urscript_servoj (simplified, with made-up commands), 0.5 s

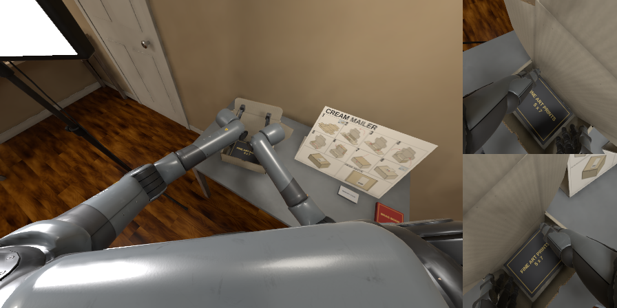R joints 4 12 -21 102 7 -82 134, 554 -156 894, 46 60 -66, -5 -72 -69, 26, tips 58 103 74, 33 143 97, 6 149 106, -22 144 97. L joints 44 8 -56 69 42 -67 116, 575 -134 897, -19 -73 -66, -54 -48 69, 26, tips 58 -103 74, 33 -143 96, 6 -149 106, -22 -143 98. Torso joints 784. Base. Head -6 58. Camera 118 -7 1524, 53 -5 -85, -10 -99 0
right: servoj([0.0716, 0.2033, -0.3696, 1.7827, 0.1207, -1.4350, 2.3423])
right: rq_move(185)
right: set_thumb([0.058, 0.103, 0.074])
right: set_index([0.033, 0.143, 0.097])
right: set_middle([0.006, 0.149, 0.106])
right: set_ring([-0.022, 0.144, 0.097])
left: servoj([0.7727, 0.1385, -0.9782, 1.2094, 0.7248, -1.1741, 2.0205])
left: rq_move(185)
left: set_thumb([0.058, -0.103, 0.074])
left: set_index([0.033, -0.143, 0.096])
left: set_middle([0.006, -0.149, 0.106])
left: set_ring([-0.022, -0.143, 0.098])
set_torso([0.784])
set_base([0.000, 0.000, 0.0000])
set_head([-0.1033, 1.0125])

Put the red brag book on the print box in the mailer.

right: servoj([0.0087, 0.2260, -0.3218, 2.0900, 0.1634, -1.6582, 2.3247])
right: rq_move(181)
right: set_index([0.033, 0.143, 0.096])
right: set_middle([0.006, 0.153, 0.102])
right: set_ring([-0.022, 0.143, 0.098])
left: servoj([0.7370, 0.3099, -0.8766, 1.5616, 0.7990, -1.3748, 2.0552])
left: rq_move(180)
left: set_index([0.034, -0.143, 0.096])
left: set_middle([0.006, -0.152, 0.102])
left: set_ring([-0.022, -0.144, 0.098])
set_base([0.000, 0.000, 0.0007])
